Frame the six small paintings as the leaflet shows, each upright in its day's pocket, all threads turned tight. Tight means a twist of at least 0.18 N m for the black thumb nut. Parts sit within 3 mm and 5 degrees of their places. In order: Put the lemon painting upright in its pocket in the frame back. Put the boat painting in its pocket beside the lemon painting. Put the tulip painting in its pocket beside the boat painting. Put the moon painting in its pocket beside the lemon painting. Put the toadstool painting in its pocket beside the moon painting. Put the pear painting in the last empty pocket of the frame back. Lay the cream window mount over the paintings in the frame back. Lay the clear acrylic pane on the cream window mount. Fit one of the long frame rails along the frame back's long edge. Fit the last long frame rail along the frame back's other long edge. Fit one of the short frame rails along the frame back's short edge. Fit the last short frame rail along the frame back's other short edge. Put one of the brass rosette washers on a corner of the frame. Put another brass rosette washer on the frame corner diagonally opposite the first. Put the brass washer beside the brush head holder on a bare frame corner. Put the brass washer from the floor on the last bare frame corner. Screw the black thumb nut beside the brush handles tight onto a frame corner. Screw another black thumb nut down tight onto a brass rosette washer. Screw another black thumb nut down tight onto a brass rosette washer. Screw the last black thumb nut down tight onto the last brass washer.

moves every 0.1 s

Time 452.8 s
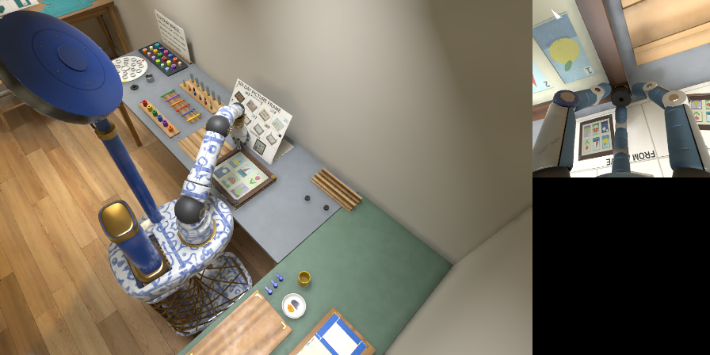C554 R464830546500600500500500600033t500476647i521513647m479512647e452729476

R501500500500442501500
R500500500501441501500
R500500500501441501500
R500499500501442500500
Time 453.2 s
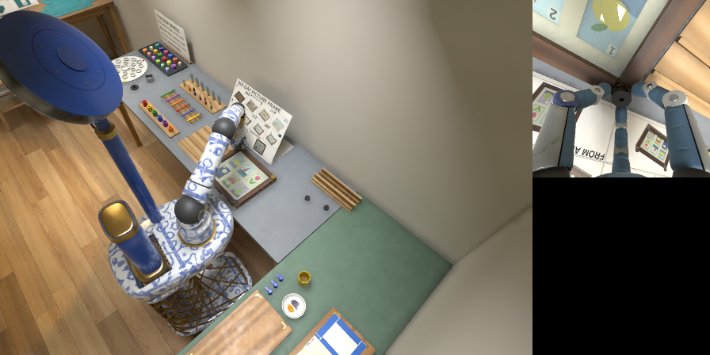C554 R464830546500600500433500574033t500476647i521513647m479512647e458730474

R500500500501442500500
R500500499500442500500t500503500i498499500m503499500
R500500499500449500500t500506500i494496500m505497500
R500500500501459500500t500506500i491495500m505497500
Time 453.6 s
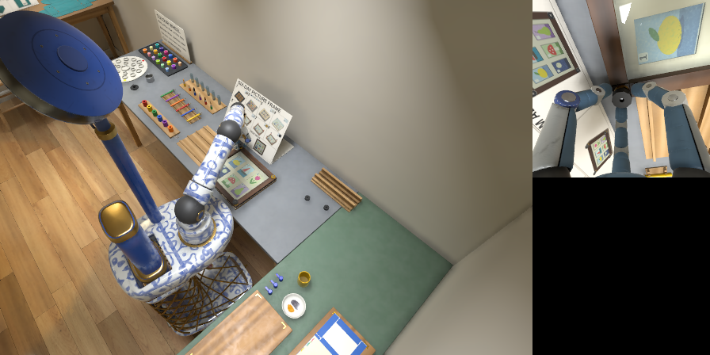C554 R464830546500600500400500492028t500478647i520512647m481511647e462732473

R500499500501475500500t500506500i495497500m505497500
R500499500500490500500t500503499i498498499m503499499
R500500500t500506497i495495496m508497496
Rt500508495i490492493m513494493
